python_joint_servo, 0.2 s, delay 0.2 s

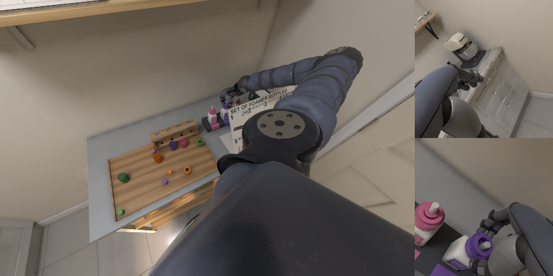R joints 73 100 -108 93 62 -23 42, 378 -642 139, 0 0 -100, 90 -44 0, 34, tips 16 21 124, 24 70 125, 6 69 125, -10 44 56, -22 42 51. L joints 46 110 -47 141 43 -56 79, 429 420 386, 32 11 -94, -88 -32 -34, 96, tips 15 12 123, 21 -106 124, 4 -106 125, -13 -107 122, -28 -104 102. Torso joints 853. Base. Head -54 55. Camera 92 -58 703, 34 -46 -82, -81 -59 0
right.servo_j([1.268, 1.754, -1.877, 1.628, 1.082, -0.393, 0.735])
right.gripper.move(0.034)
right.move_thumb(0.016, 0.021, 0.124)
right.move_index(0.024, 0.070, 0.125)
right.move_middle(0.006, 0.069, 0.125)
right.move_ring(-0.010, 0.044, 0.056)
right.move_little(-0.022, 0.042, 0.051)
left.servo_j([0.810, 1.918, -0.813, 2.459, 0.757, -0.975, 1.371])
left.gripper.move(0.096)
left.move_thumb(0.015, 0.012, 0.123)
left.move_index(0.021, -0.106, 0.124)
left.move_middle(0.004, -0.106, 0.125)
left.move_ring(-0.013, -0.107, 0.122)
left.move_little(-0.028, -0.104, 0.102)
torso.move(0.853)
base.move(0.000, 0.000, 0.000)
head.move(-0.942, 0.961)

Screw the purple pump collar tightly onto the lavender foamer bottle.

right.servo_j([1.265, 1.745, -1.887, 1.620, 1.069, -0.383, 0.750])
right.gripper.move(0.019)
right.move_thumb(0.017, 0.042, 0.119)
right.move_index(0.022, 0.060, 0.123)
right.move_middle(0.006, 0.060, 0.123)
right.move_ring(-0.010, 0.043, 0.056)
right.move_little(-0.021, 0.041, 0.051)
left.servo_j([0.809, 1.913, -0.808, 2.459, 0.758, -0.982, 1.369])
head.move(-0.941, 0.961)
